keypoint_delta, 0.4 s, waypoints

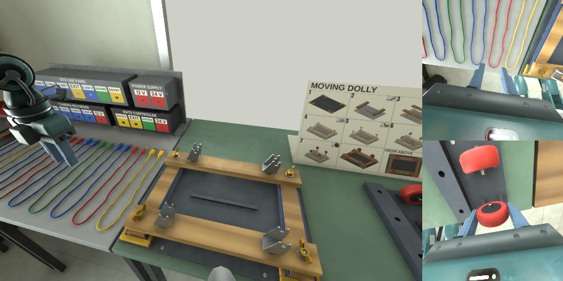R 534 405 52, 0 100 0, 97 0 -23, 63. L -361 294 320, 0 100 0, 95 1 -30, 34. Base. Camera 459, 0 60 80, 100 0 0

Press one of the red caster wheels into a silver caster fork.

R459478517510500497491500501 L499500502501500496501501496 B500500500
